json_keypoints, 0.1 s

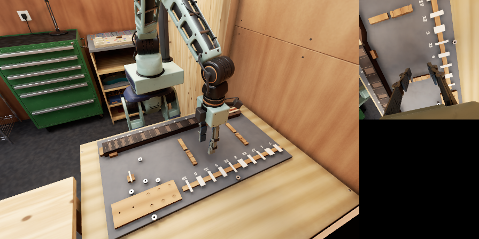R 530 29 82, -1 0 -100, 100 -6 -1, 54. Base. Camera 879 -261 561, -69 35 -64, 46 89 -1
{"arm": {"points": [530.8, 29.4, 202.3, 493.1, 31.2, 82.6, 566.8, 26.9, 82.1]}, "base": [0.0, 0.0, 0.000]}

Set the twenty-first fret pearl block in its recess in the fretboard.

{"arm": {"points": [575.6, 58.7, 198.8, 539.1, 60.8, 78.7, 612.7, 56.5, 78.8]}, "base": [0.0, -0.1, 0.000]}
